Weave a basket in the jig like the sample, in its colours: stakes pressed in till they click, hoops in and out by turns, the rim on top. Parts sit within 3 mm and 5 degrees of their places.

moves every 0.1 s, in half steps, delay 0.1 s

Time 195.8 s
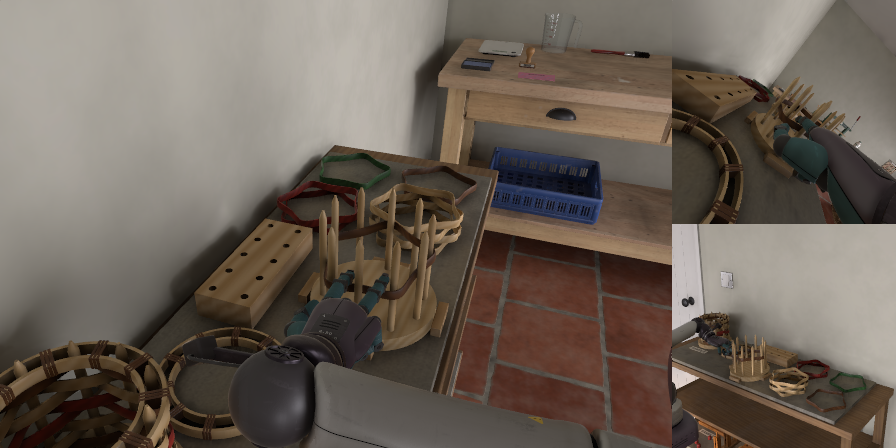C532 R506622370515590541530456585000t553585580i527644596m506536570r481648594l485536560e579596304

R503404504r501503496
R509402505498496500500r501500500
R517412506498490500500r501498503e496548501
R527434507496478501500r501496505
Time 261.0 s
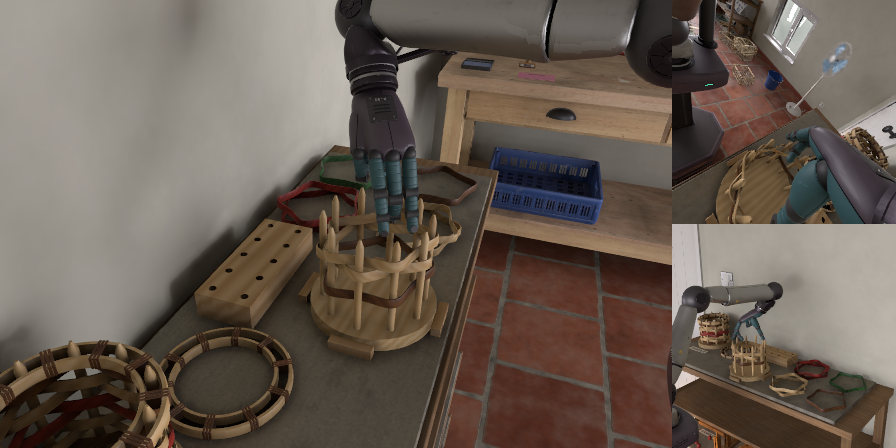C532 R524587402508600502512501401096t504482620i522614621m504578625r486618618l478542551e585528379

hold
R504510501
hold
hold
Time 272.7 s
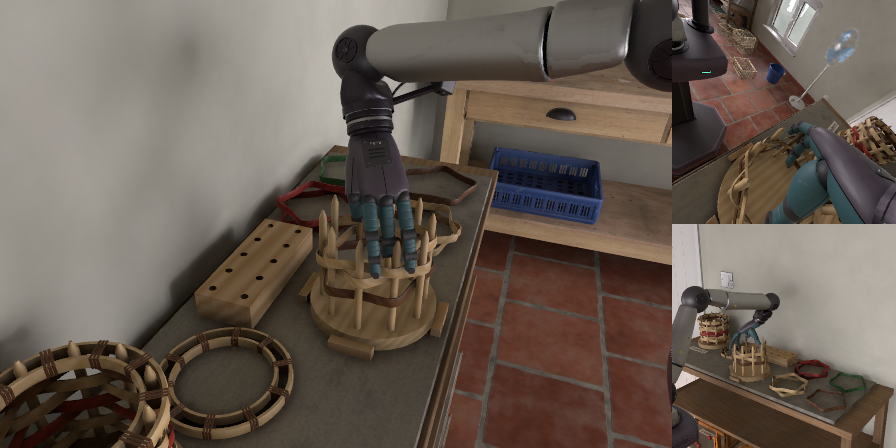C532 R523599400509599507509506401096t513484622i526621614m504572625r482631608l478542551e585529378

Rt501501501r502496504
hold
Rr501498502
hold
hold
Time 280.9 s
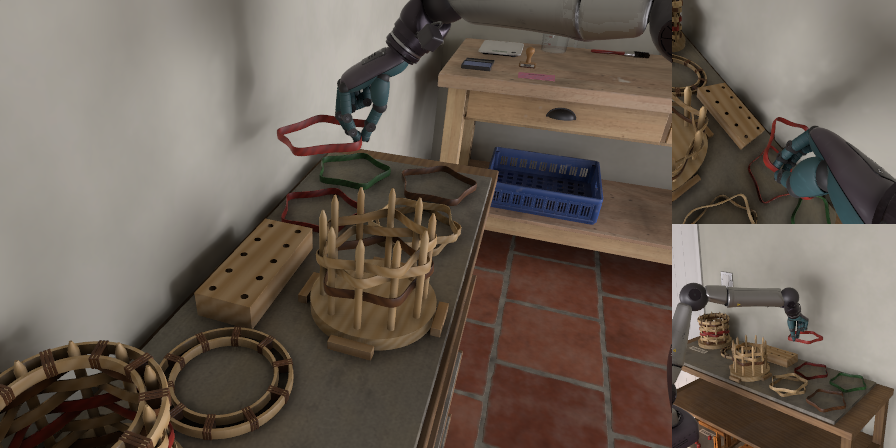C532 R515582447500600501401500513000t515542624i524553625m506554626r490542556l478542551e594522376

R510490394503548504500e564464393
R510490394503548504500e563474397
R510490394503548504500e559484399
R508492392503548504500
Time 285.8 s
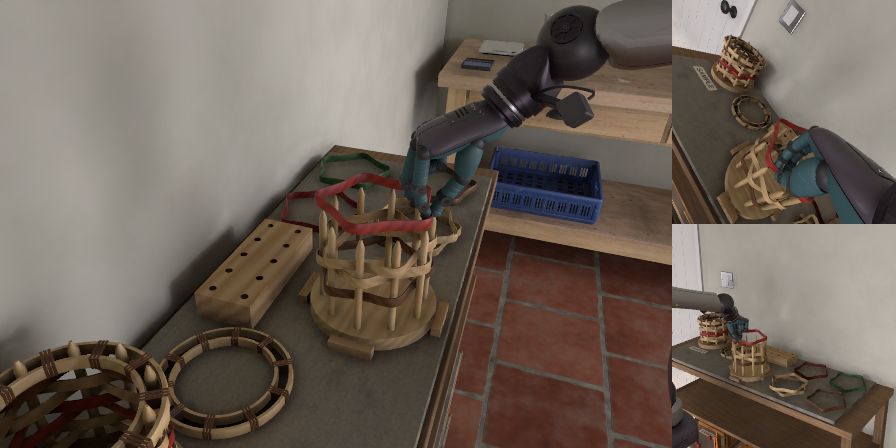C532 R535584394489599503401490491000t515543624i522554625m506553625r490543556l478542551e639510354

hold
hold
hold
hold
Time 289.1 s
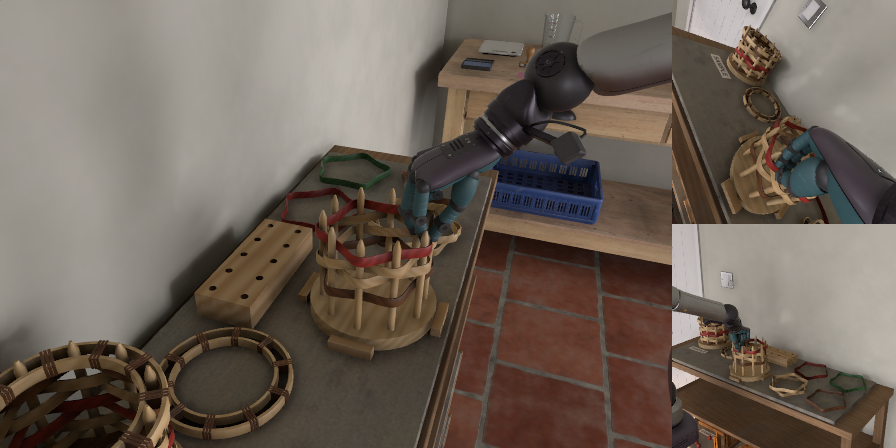C532 R535594396491599507402492483000t514542624i522554625m506553625r490543556l478542551e638509363

R502516500e508500529
R504520499e514500543
R504522499e517500552
R504524497t507539476i497482491m499481488e518500558
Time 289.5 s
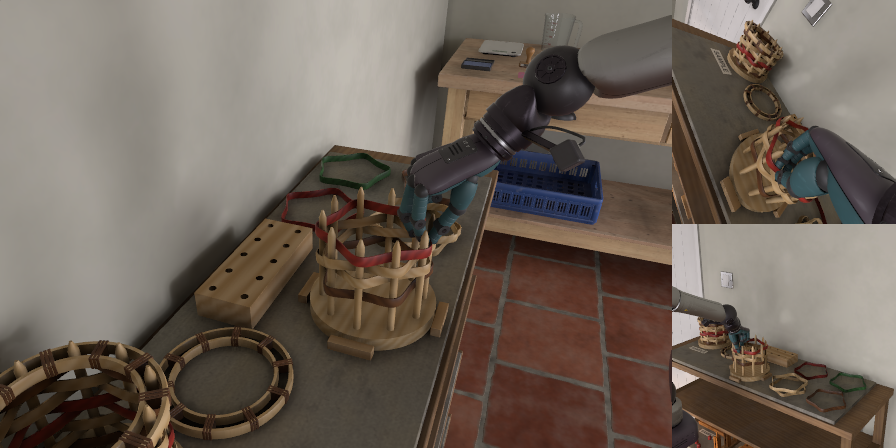C532 R535595396491599509402493483000t514542624i522553624m506553625r490543556l478542551e638509365

R504526497e515502552
R504528497e510502543
R506530497e504504534
R506530497e502502528
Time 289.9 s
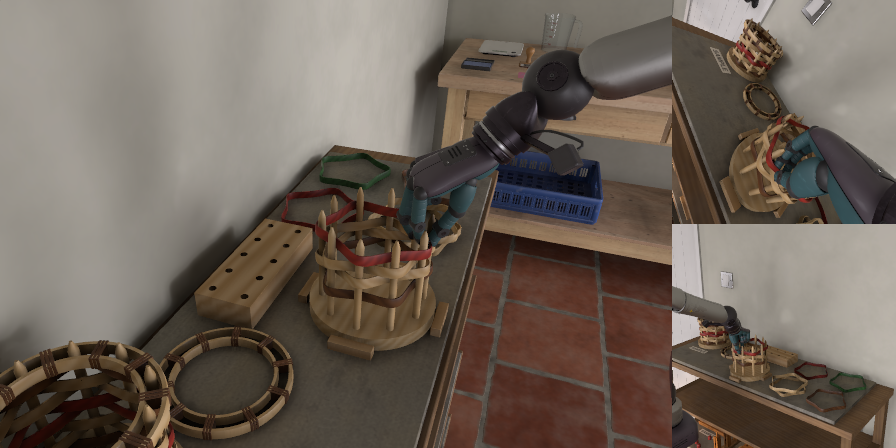C532 R535597396490599509402492483000t515541624i524552624m506552624r490543556l478542551e641509373

R506530497e501502522
Re500502516
hold
hold
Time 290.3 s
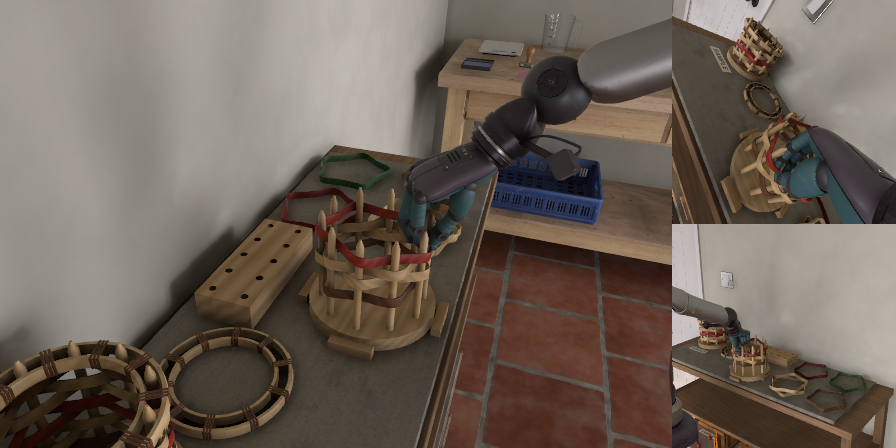C532 R535598396491599509402492483000t515541624i524552624m506552624r490543556l478542551e641509375

hold
R505518495502500498500
R505518495502502498500
R505518493
R505518493500504498500
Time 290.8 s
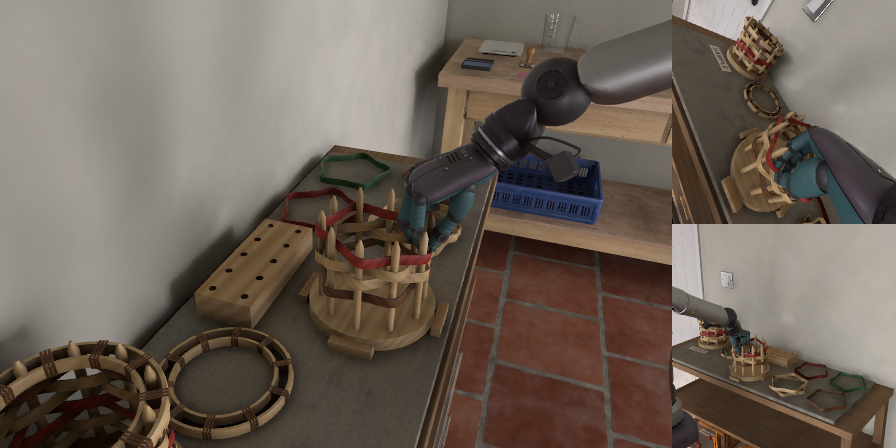C532 R535598396491599510402492484000t515541624i524551624m506552624r490543556l478542551e641509374

R505516493
R505516493500504498500
R505516491
R505516491502504498500
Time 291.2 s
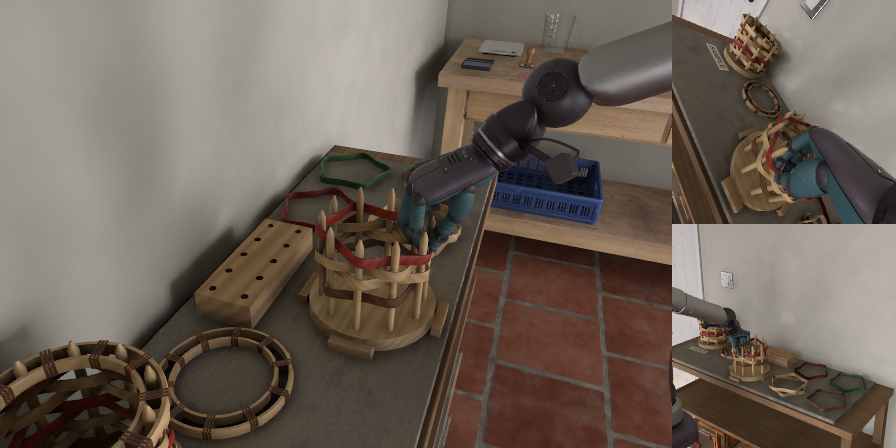C532 R535598396491599510401492487000t515541624i524551624m506552624r490543556l478542551e640509372

hold
hold
hold
hold
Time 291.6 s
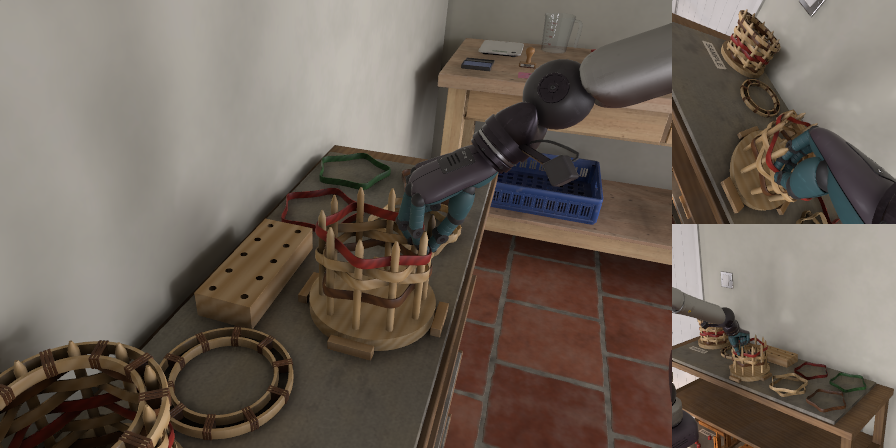C532 R535598396491599511401493489000t514540624i524551624m506552624r490543556l478542551e640509370

hold
hold
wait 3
R506506497
R504498501500500500500
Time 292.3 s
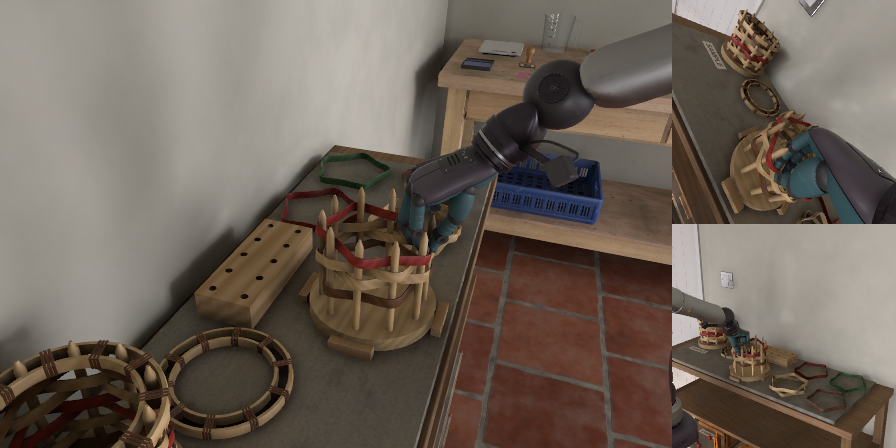C532 R535598396492599511401493489000t514540624i524551624m506552624r490543556l478542551e640509370

R502496502e486500451
hold
hold
hold
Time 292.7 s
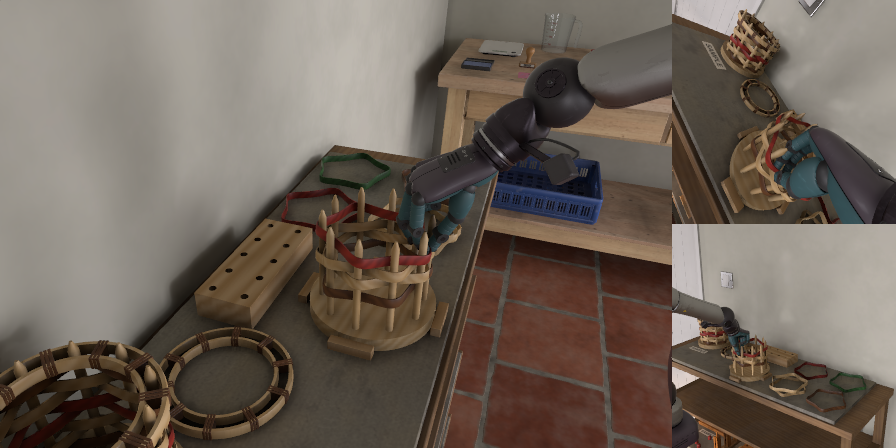C532 R535598396492599511401493489000t515541624i524552624m506552624r490543556l478542551e638509363

hold
Rt502521491i500500499m500499498
Rt501483501i501508501m501508500
Rt506469503i501510502m502508500
Rt512456501i502517504m502508499
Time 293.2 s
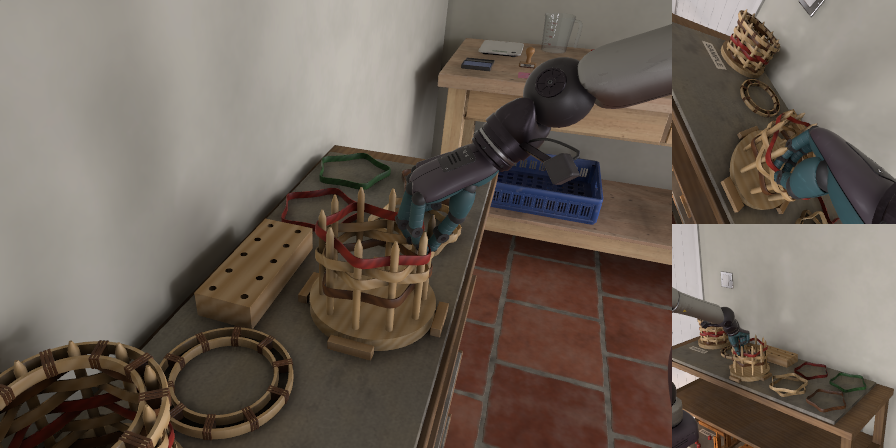C532 R535598396492599511401493489000t515540624i524555624m506555624r490543556l478542551e637509363

Rt504459497i503517503m501509499
Rt497466493i503517503m500511501
Rt493475492i501518501m499509502
Rt495482492i498518499m498506501
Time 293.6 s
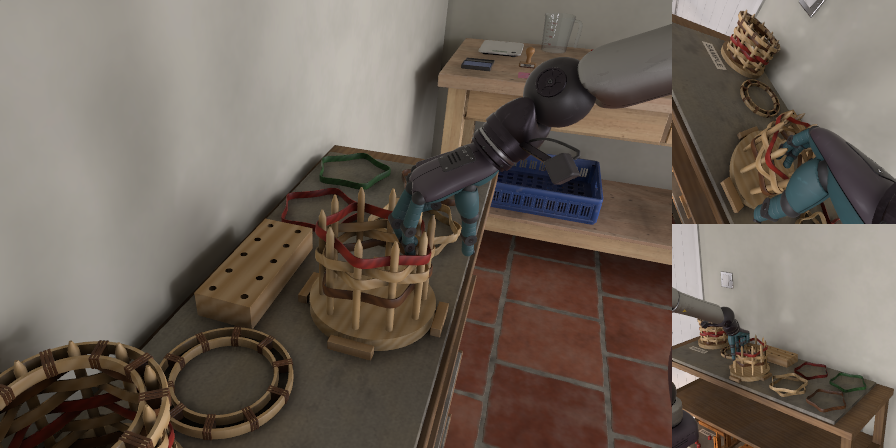C532 R535598396492599511401493489066t522489623i527573628m508567624r490543556l478542551e638509363

Rt497490495i496519498m497503500
Ri497518497
Ri498518495
Ri499515495
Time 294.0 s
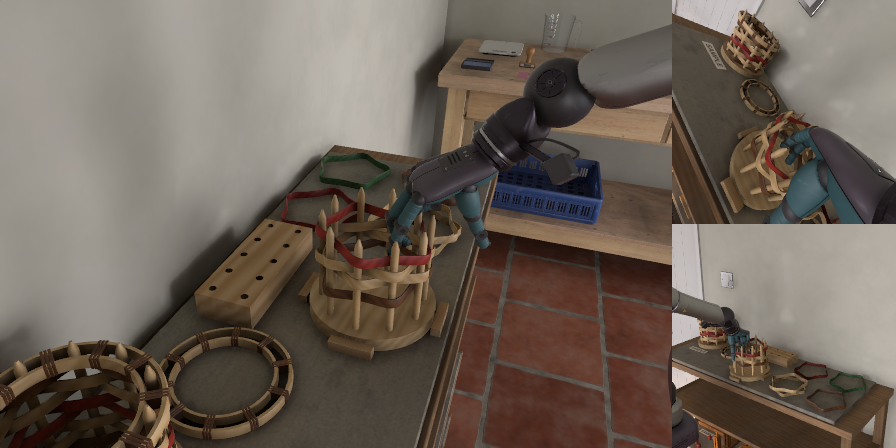C532 R535598396492599511401493489096t516473616i524597627m505573625r490543556l478542551e638509363

Ri500513495
Ri500514493
R502492502i500510494
R502476502i500507496
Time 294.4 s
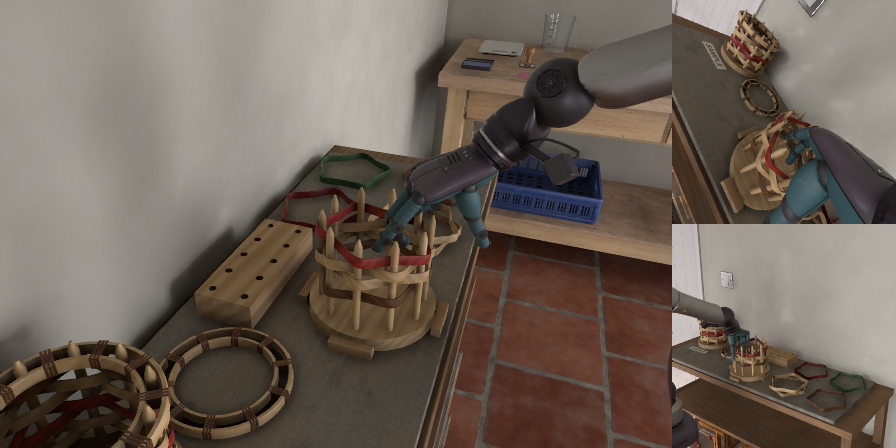C532 R535598396492599511401493489096t516472616i523616620m505573625r490543556l478542551e638509363

R502458500i501507496
R502446500i501507496e488512423
R502442500i501507495e484514421
R502446500i500505496e480516428
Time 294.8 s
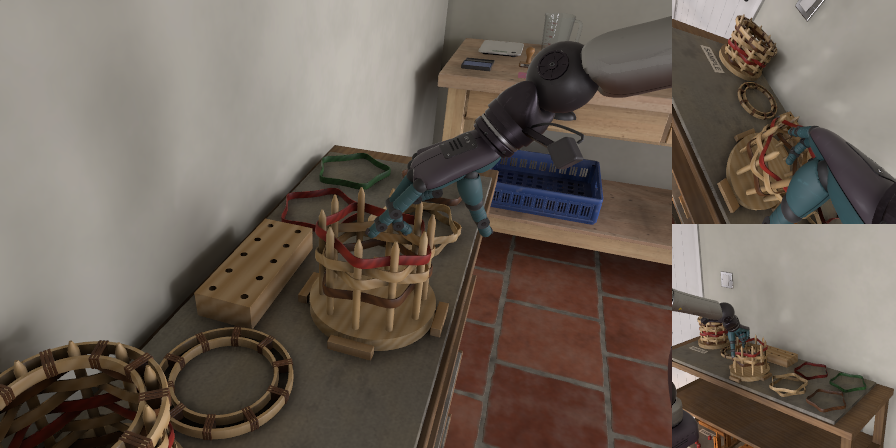C532 R535592396492599511401493489096t516472616i524624615m505573625r490543556l478542551e636510354

R502458500e483514446
Ri500504497e488508469
hold
hold
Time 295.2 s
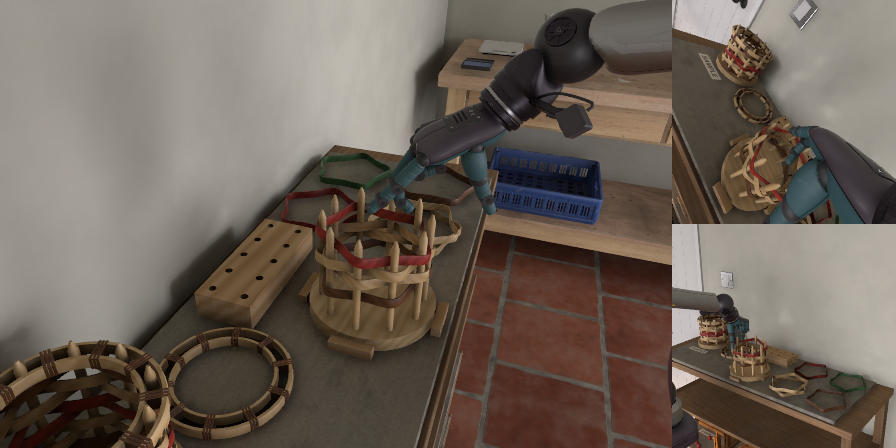C532 R535585396492599511401493489096t516472616i524627613m505573625r490543556l478542551e633512344

Ri500502499
hold
Rr500497504
Rr500499507
Rr499499508
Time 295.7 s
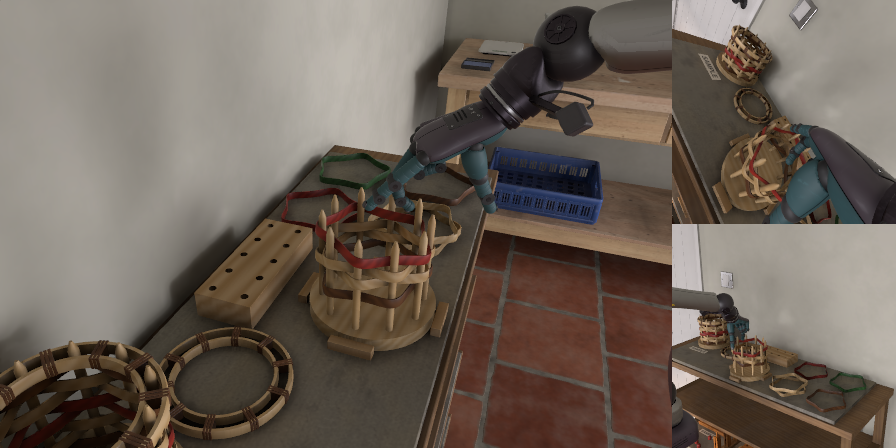C532 R535585396492599511401493489096t516472616i524629611m505573625r490542557l478542551e633512344

Rr498500508
Rr498501508
Rr499501509
Rr500502509
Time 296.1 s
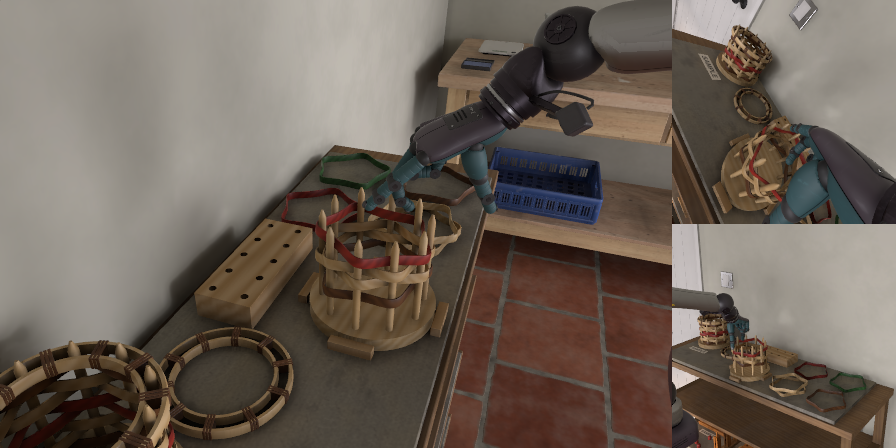C532 R535585396492599511401493489096t516472616i524629611m505573625r488541567l478541551e633512344

Rr500503509
Rr500504509
Rr500505509
Rr500506509
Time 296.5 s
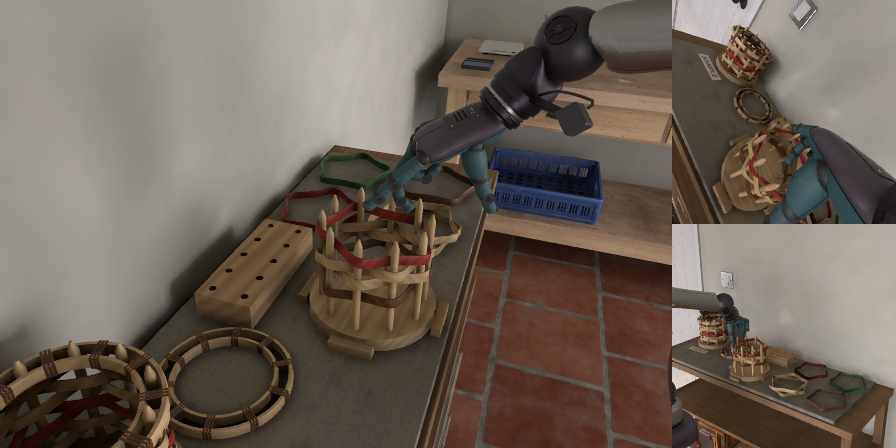C532 R535585396492599511401493489096t516472616i524629611m505573625r488545579l478542551e633512344

Rr500506509
Rr500507508
Rr500508508
Rr500509508
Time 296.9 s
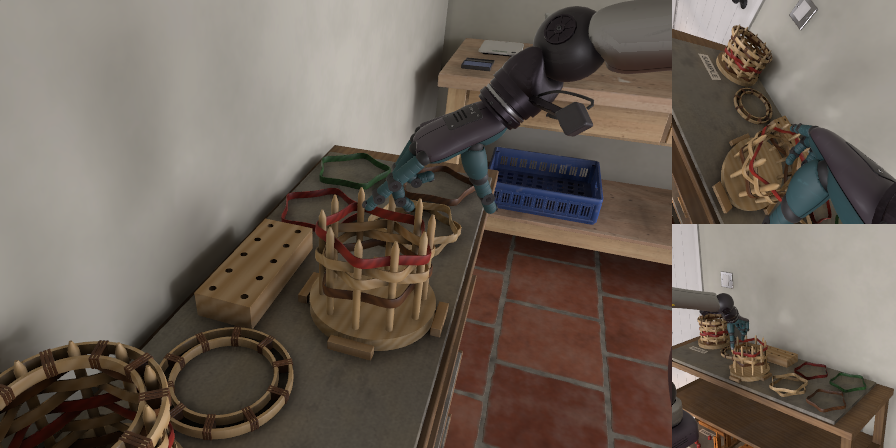C532 R535585396492599511401493489096t516472616i524629611m505573625r488552591l478542551e633512344

R499502504500496500500r500510507
R495506507500490500500r500511506
R493506509500480498500r499511506
R493504507499470496500r499512505e507484584
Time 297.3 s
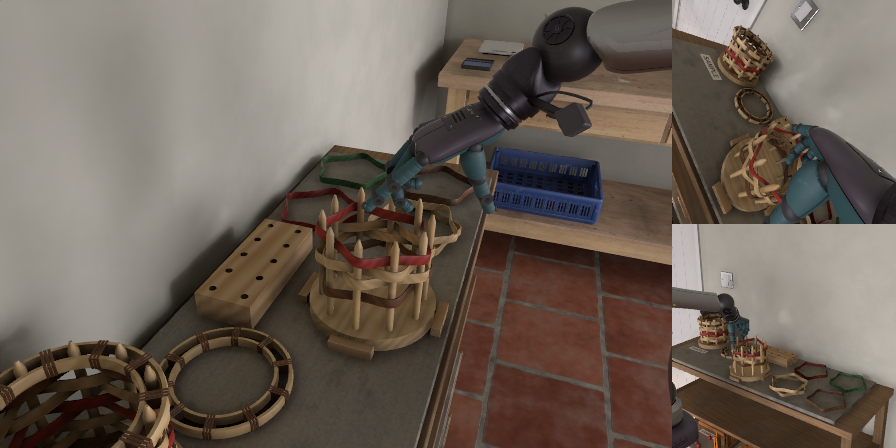C532 R534585396492599511401493487096t516472616i524629611m505573625r488565600l478542551e633512346

R495500507499466496500r499513504e500488577
R497496506499466496500r500513503
R497496506499466496500r500513502
R495498505499464496500r500510502
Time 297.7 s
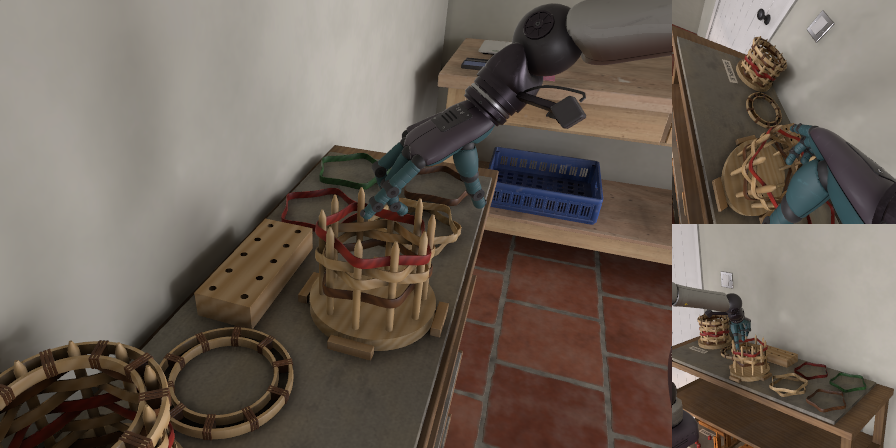C532 R533586397492599509406496467096t516472616i524629611m505573625r487583607l478542551e631510358

R493500505499462496500r499507502
R491500507497458496500r499505503
R491500509497456494500r500504503
R491500511497456494500r500504502
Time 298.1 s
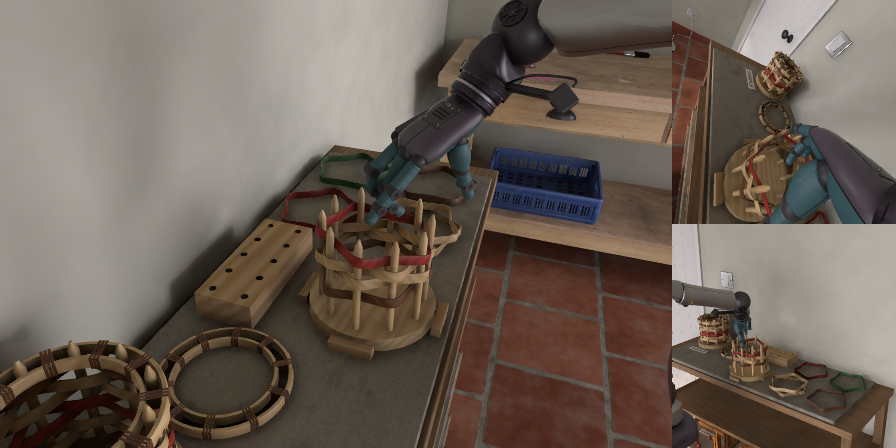C532 R532586398493599507414498449096t516472616i524629611m505573625r487592610l478542551e622511356

R491500509497456494500r500505502
R491500509497456494500r500505502
R491500509499456494500r500505502
R491500509499458494500r500505501
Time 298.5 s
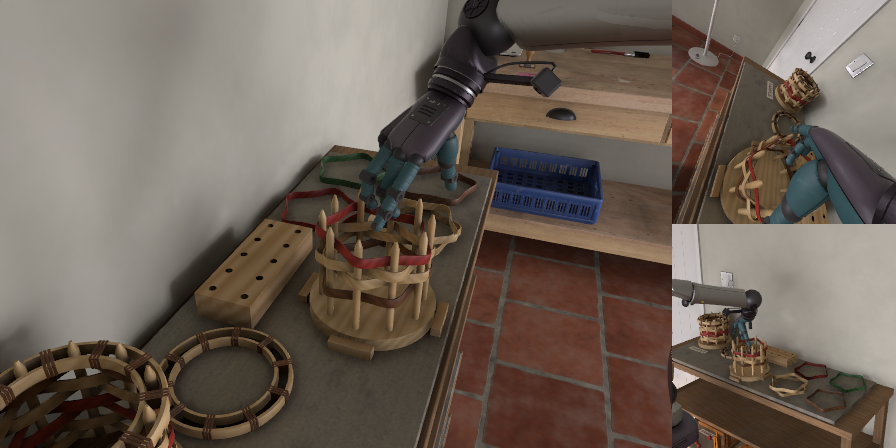C532 R530586399495600504433500425096t516472616i524629611m505573625r487599613l478542551e605516358

R491498509499458494500r500506501e438528518
R493498509499456494500r500506501e440530520
R491500507499456494500r499505501e442530522
R491500507499456494500r499505500e447530525
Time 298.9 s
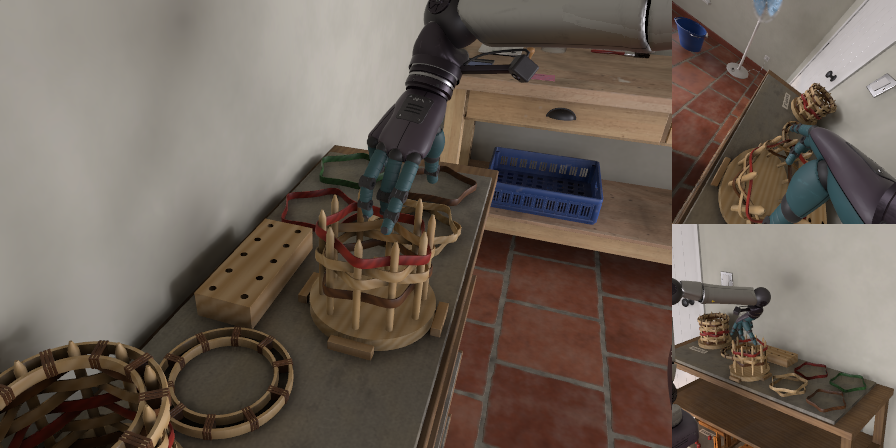C532 R528586400498600503452502412096t516472616i524629611m505573625r487606615l478542551e598520361

R491500509497456494500r499506500e451530527
R491500509497456494500r500506500e456528532
R491500509497456496500r500505500e465524537
R491498507499456496500r500505499e473520540
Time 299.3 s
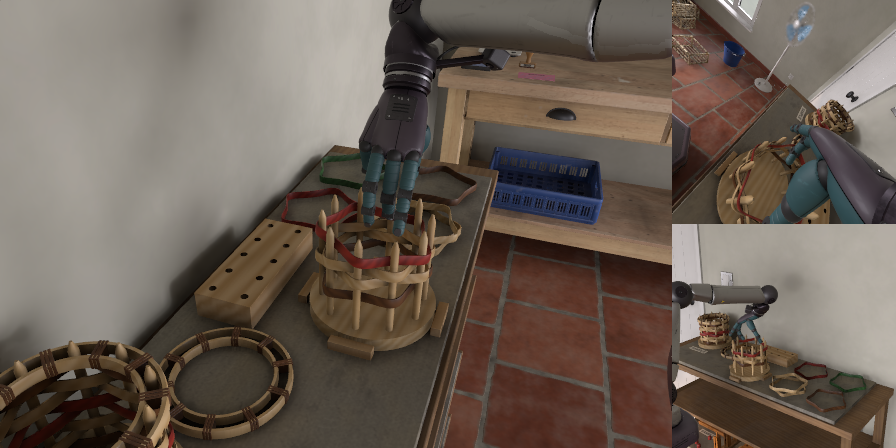C532 R526586402500600502477502403096t516472616i524629611m505573625r485614615l478542551e589525366

R493498507499456494500r500506499e477520543
R495498507499458494500r500505499e479520541
R495500505499460494500r500505499e481518539
R497508504499468496500r500505499
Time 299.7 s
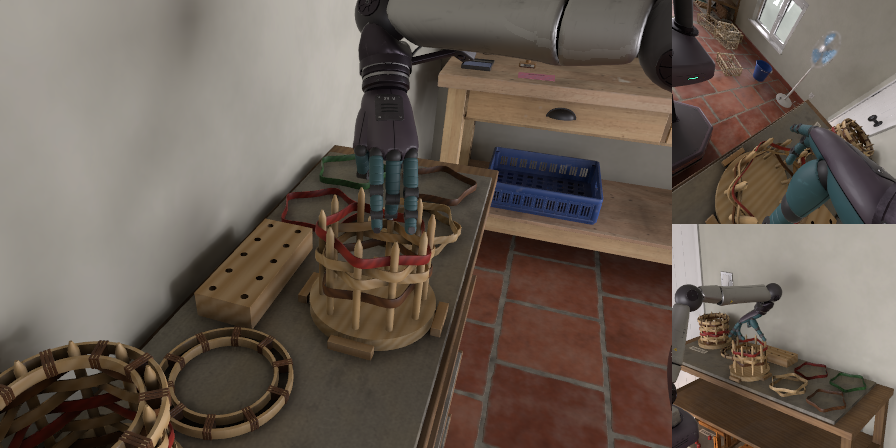C532 R524586403503600502506502400096t516472616i524629611m505573625r485621614l478542551e584529374

R495518505500480498500r499505498e487514526
R497520504500490500500r499505498e492510517
R499512504500496500500r499505497e496506513
Rr500504498
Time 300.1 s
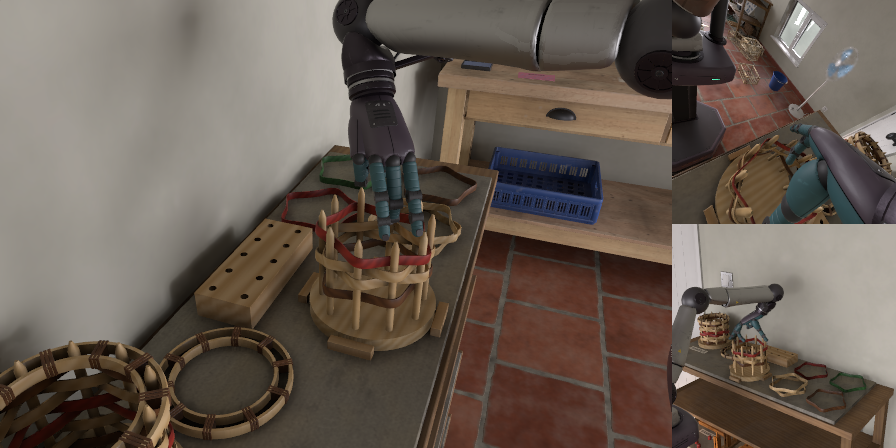C532 R523588403504600502518502402096t516472616i524629611m505573625r485627612l478542551e583530377

hold
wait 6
R496498501502498502500
R492500501502496502500
R494504501502496502500
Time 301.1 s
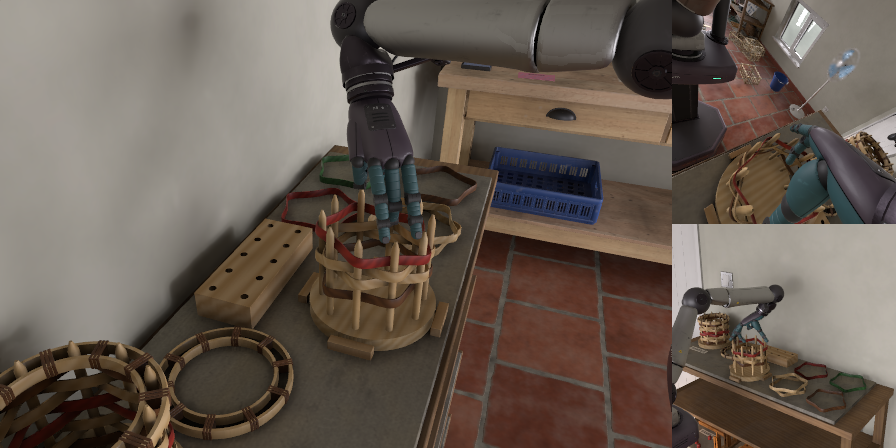C532 R523589404504600503519502402096t516472616i524629611m505573625r485631610l478542551e582531378

R498508502
R502510502
R502512502
R502512500
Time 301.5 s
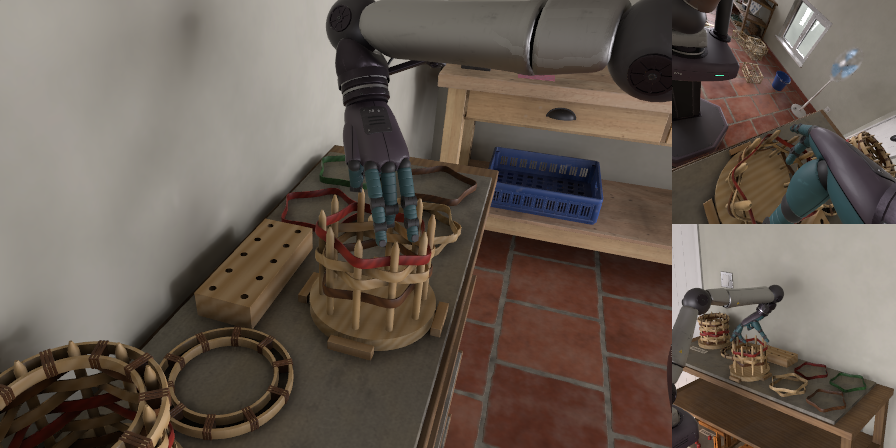C532 R522590404504600504520503402096t516472616i524629611m505573625r485631610l478542551e582531378

R502512500
R502512500
R502512502
R502512502
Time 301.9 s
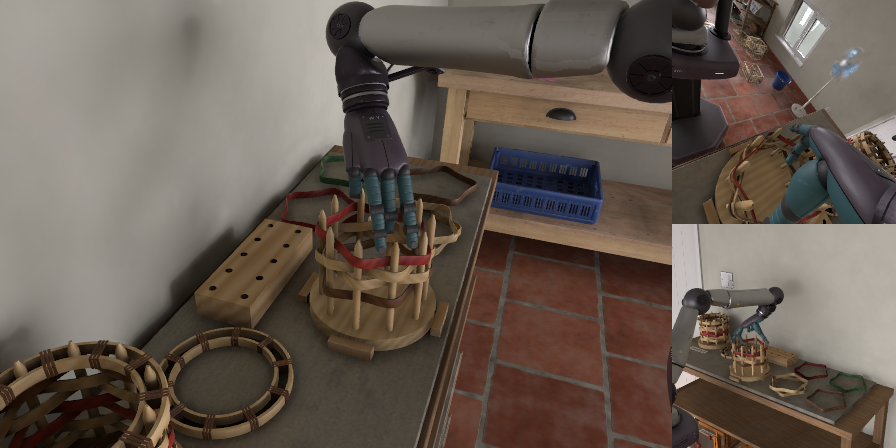C532 R522592404504600504520503402096t516472616i524629611m505573625r485631610l478542551e582531378

R502512502
R502512502
R502512500
R502512500
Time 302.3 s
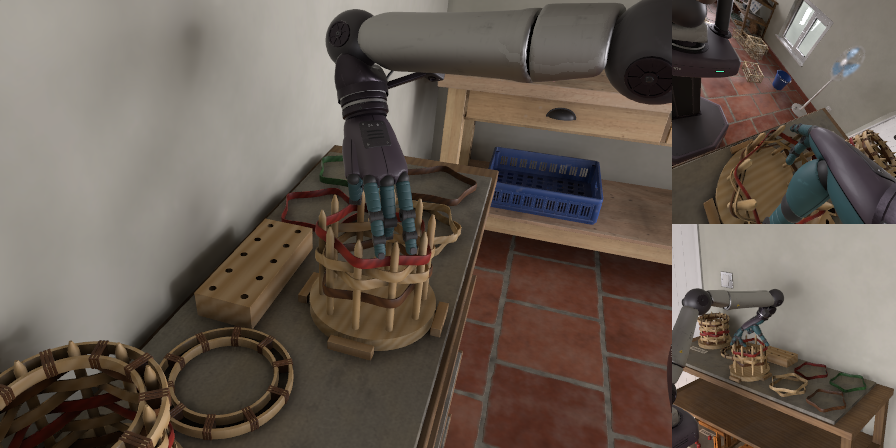C532 R522595404504600504520503402096t516472616i524629611m505573625r485631610l478542551e581532378

R504512499
R504512501
R504512501
R502512502
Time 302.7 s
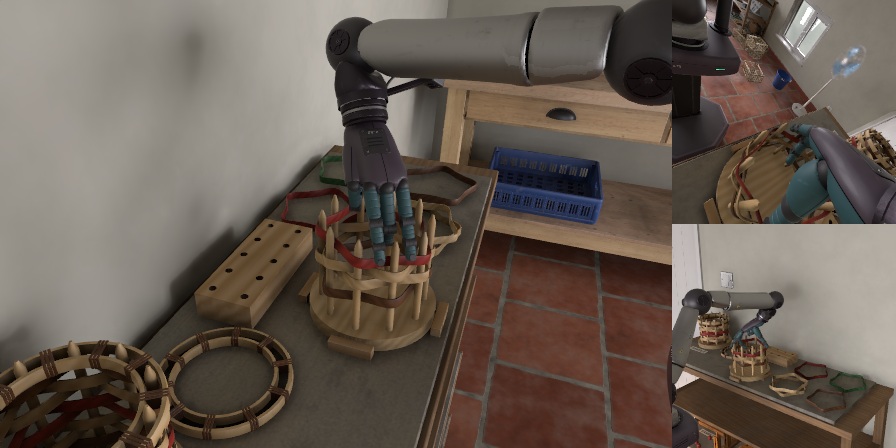C532 R522597404504600504520503402096t516472616i524629611m505573625r485631610l478542551e581532378

R502512502
hold
Rr500499502
Rr499498503
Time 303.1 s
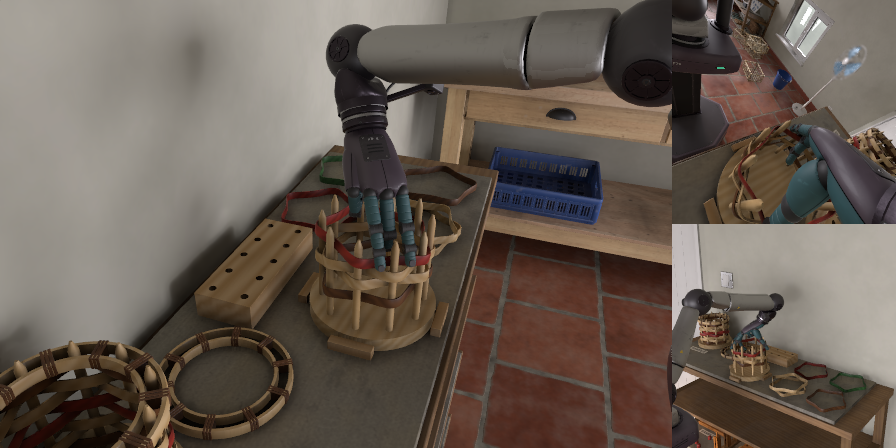C532 R522599404504600504521503402096t516472616i524629611m505573625r485633609l478542551e580532378

Rr499496504
Rr499494503
Rr499499500
Rr499501498
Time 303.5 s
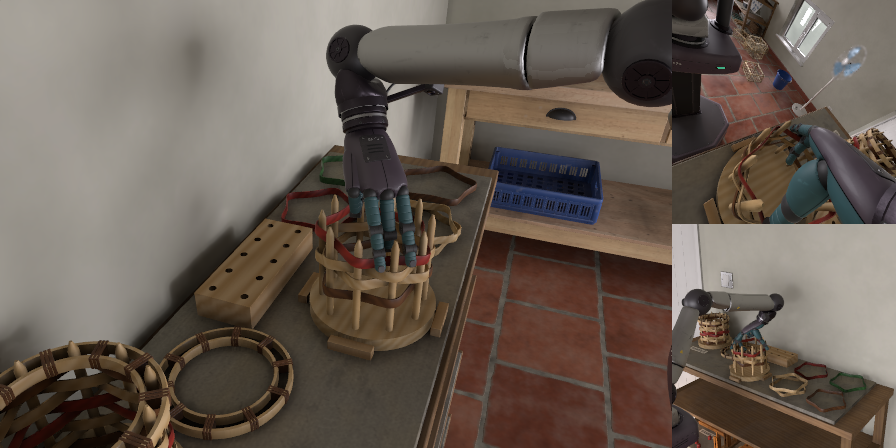C532 R522599404503600503521503402096t516472616i524629611m505573625r484632610l478542551e580532378

Rr499499499
hold
Rr500496502
Ri500499501r501496504
Ri500499500r501494506
Rr501494506
R502498502i500501499
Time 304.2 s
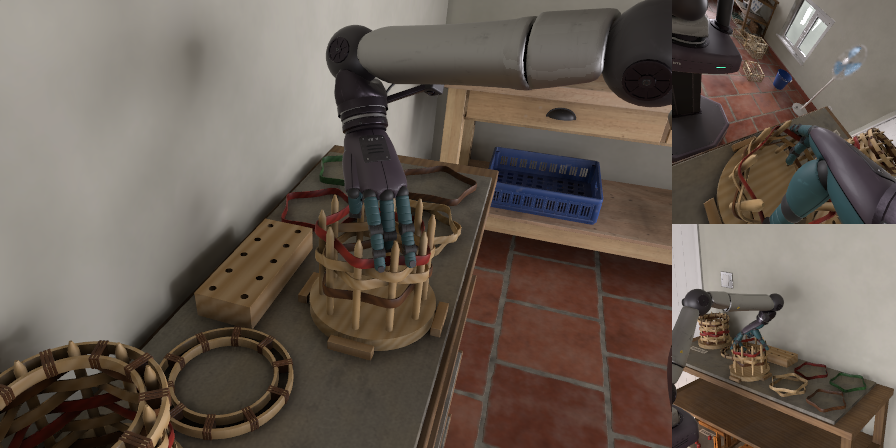C532 R522599404503600504521503402096t516472616i524629611m505573625r485631610l478542551e581532378

R502500502i501506495r501496504
Rr500497502
Ri501506495r500497501
Ri500502499r499503497
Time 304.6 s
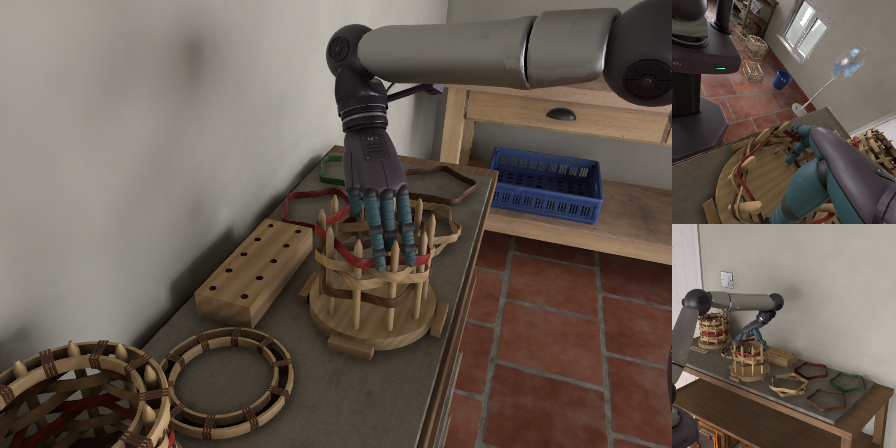C532 R522599404503600503521503402096t516472616i524630611m505573625r485631611l478542551e581532378

Ri500499501r498503496
Ri500499500
Rt499507504i498489508r501490506
Rt499511505i498487508r502487509
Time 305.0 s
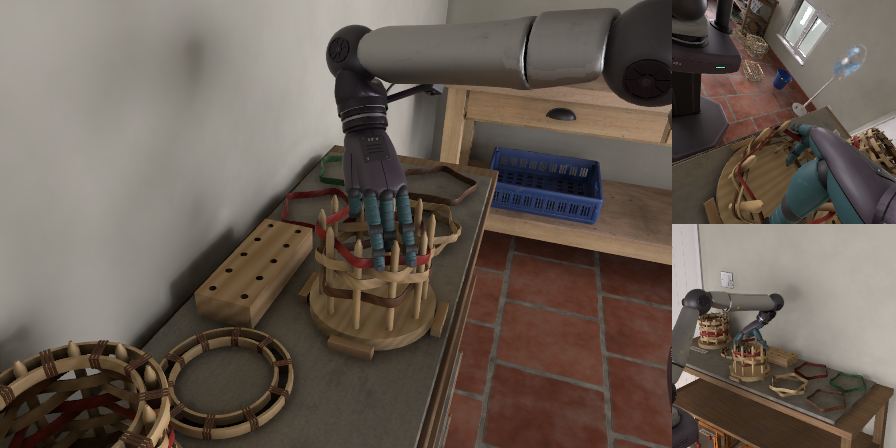C532 R522599404504600504520503402096t516472616i524631610m505573625r484633608l478542551e581532378

Rt499513505i498485509r502488508
Rt497518506i497484508r503486508
Rt495523507i497484508r504484508
Rt495525508i497484508r504483508
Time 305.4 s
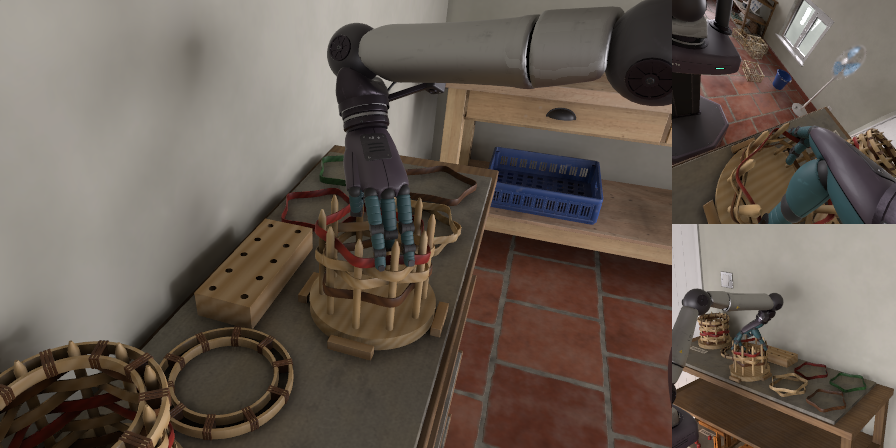C532 R522598403504600504520503402096t519477619i523622616m505573625r486626613l478542551e581532378

Ri497485507
Ri497484507
hold
hold
hold
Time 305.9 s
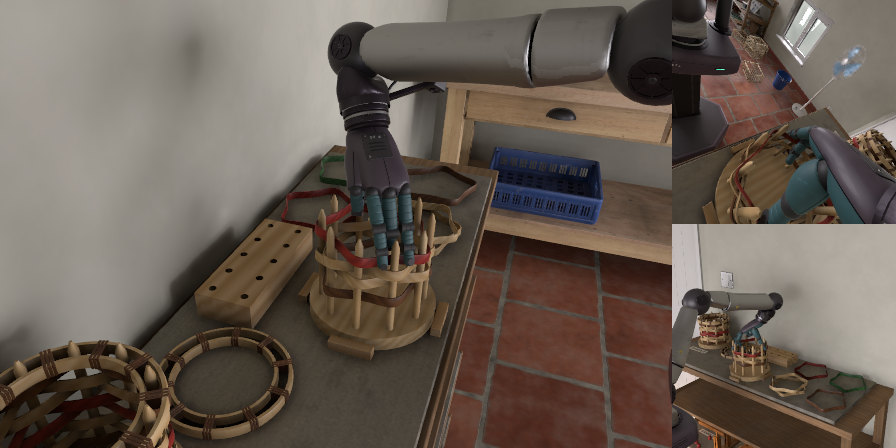C532 R522598403504600504520503402096t520478619i522620617m505573625r488622615l478542551e581532377

hold
R499510506
R501512506
R503512504
R503514504
hold
R501514504
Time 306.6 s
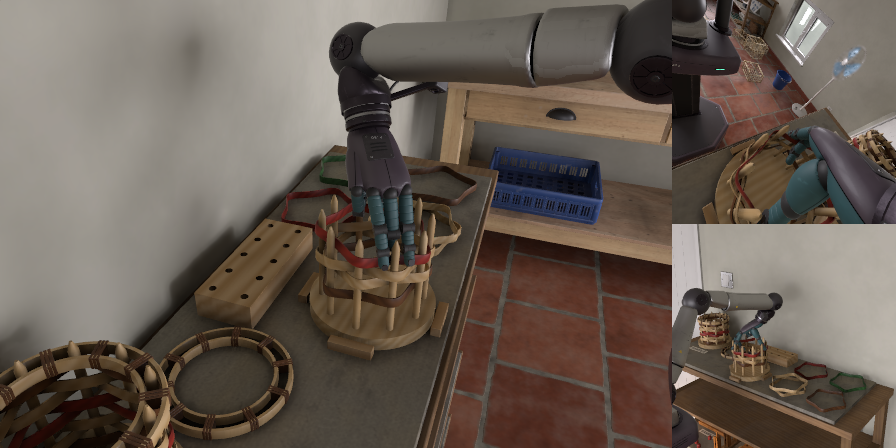C532 R523598403503600503520503402096t520477619i521620618m505573625r488621616l478542551e581531377

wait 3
Ri504506497r498493504
Ri506507496r497489505
Ri507506496r496485507
Ri506505497r496483507
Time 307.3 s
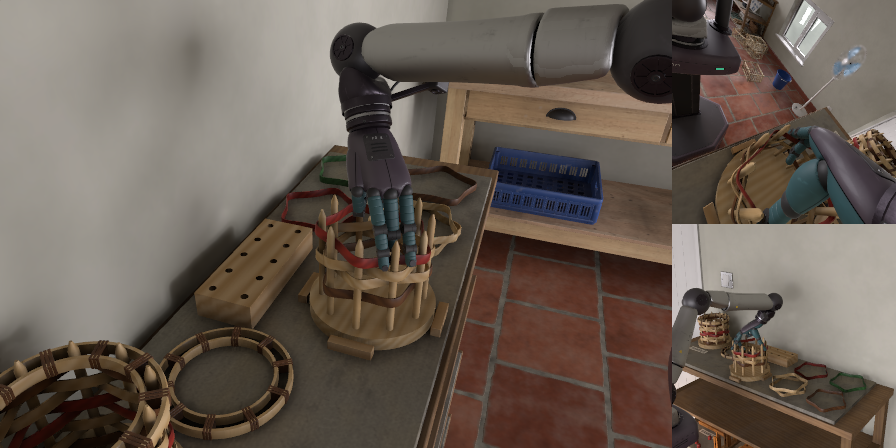C532 R523598403503600504520503402096t519480620i524623615m505573625r487624615l478542551e581531377

Ri499498501r497482508
Ri496495503r499482508
hold
hold
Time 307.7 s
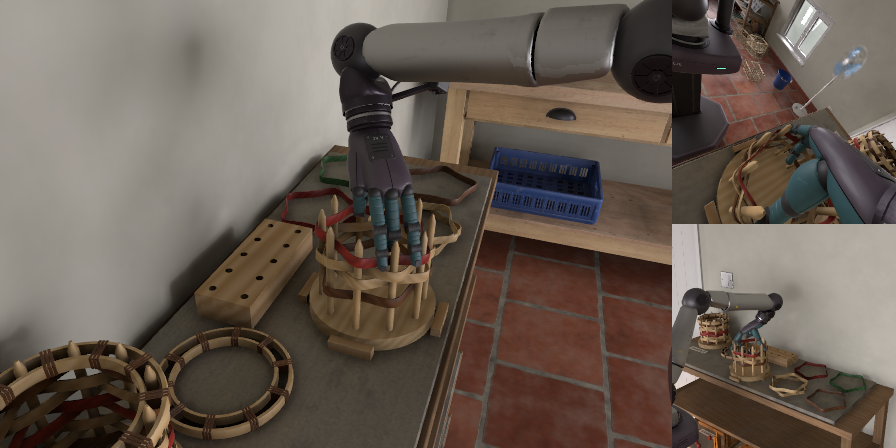C532 R523598403503600504521503402096t520481620i526624615m505573625r484624614l478542551e582531377

Ri496495503
Ri494493504
Ri494493503
Ri495491504
Ri497490505
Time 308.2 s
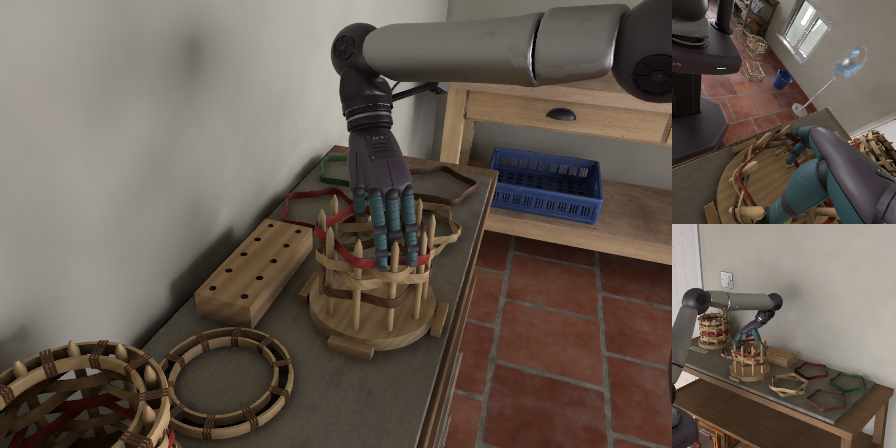C532 R523598403503600504521503402096t520480620i521622616m505573625r483623615l478542551e582531377

Ri500493504
R498510500501500494500
R498510500502500488500
R498510500504500485500
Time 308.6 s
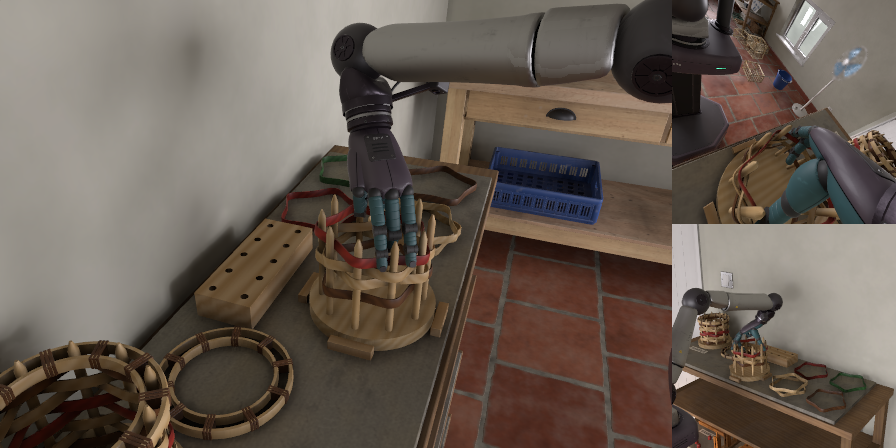C532 R523598403503600504521503402096t520480620i521622616m505573625r483623615l478542551e581531377

hold
hold
R500510500
hold
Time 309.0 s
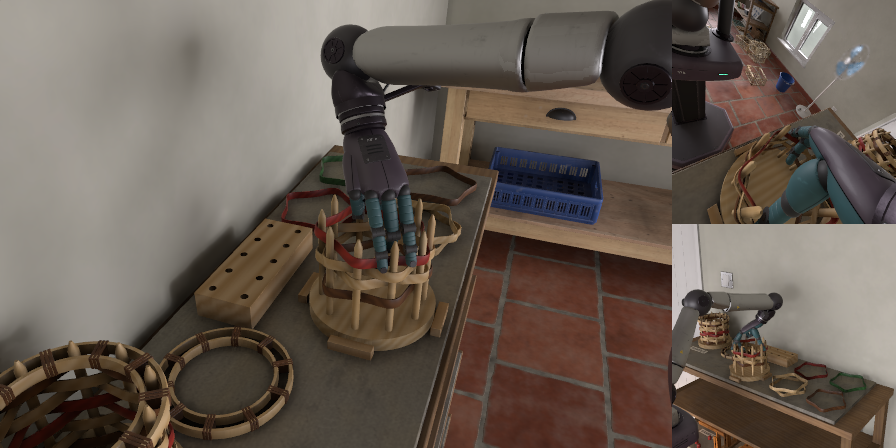C532 R523598403509599505521503402096t520480620i521622616m505573625r484623615l478542551e580533377

hold
R500512500
R500516502
R502520502
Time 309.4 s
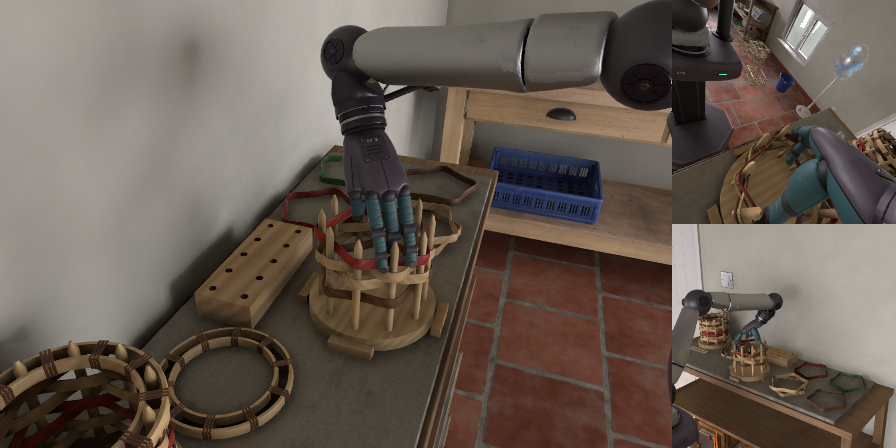C532 R523598403509599505521503402096t520481620i521621617m505573625r484622615l478542551e580533377

R502522502502502498500
hold
hold
hold
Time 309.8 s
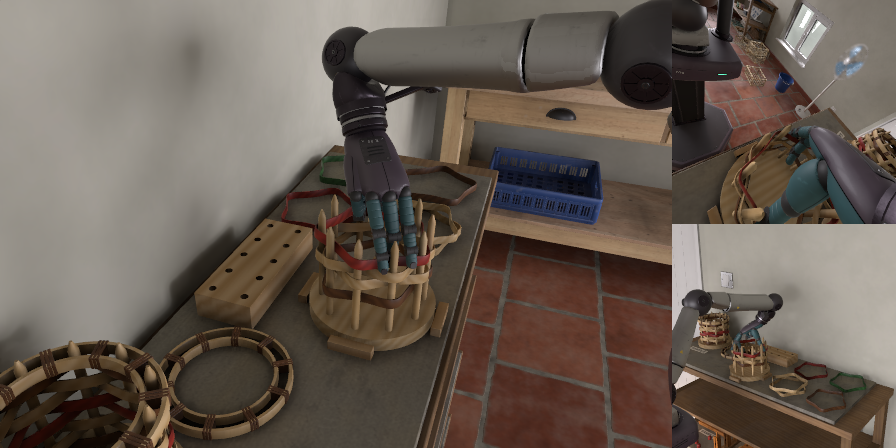C532 R523599403509599504521502402096t519481620i520621617m505573625r484622615l478542551e580533377

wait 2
R500520500510500499500
R500520500516500500500
R500520500516500500500i503498501
Ri505497502
